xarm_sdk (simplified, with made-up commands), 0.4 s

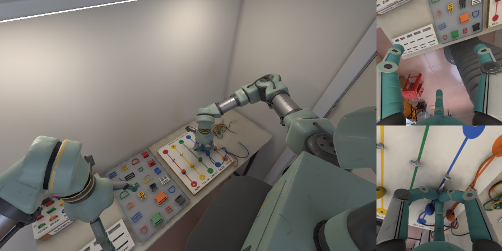R 435 -320 784, 0 0 -100, -30 -95 0, 3, tips 0 -13 132, 4 4 133, -9 5 132. L 405 171 1070, 0 0 -100, 0 -100 0, 142, tips 0 82 147, 71 -41 147, -71 -41 147. Base. Camera 159 149 1537, 43 -54 -73, -78 -62 -1
right.set_servo_cartesian([434.9, -320.2, 784.2, 179.8, 0.2, -17.3])
right.set_gripper_position(16)
right.move_thumb(0.0, -12.6, 132.3)
right.move_index(3.7, 3.8, 132.7)
right.move_middle(-8.8, 5.0, 131.9)
left.set_servo_cartesian([404.8, 171.0, 1070.5, -179.9, 0.1, 0.0])
left.set_gripper_position(850)
left.move_thumb(0.0, 82.0, 146.6)
left.move_index(71.1, -41.1, 146.5)
left.move_middle(-71.1, -41.0, 146.5)
base.move(0.0, 0.0, 0.0)

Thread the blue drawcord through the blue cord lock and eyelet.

right.set_servo_cartesian([446.9, -322.6, 783.4, 179.7, -0.2, -20.3])
right.set_gripper_position(0)
right.move_thumb(0.0, -9.3, 130.8)
right.move_index(-0.7, -0.7, 128.6)
right.move_middle(-4.7, 2.9, 129.0)
left.set_servo_cartesian([404.7, 171.1, 1070.5, -179.9, 0.2, 0.0])
